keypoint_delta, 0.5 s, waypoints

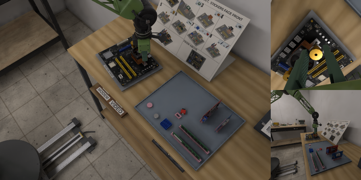R -15 765 658, 0 100 0, 3 0 -100, 32. Base. Camera 850, -6 84 53, 100 8 0

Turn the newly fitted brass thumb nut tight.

R500499500501500467499500531 B500500500
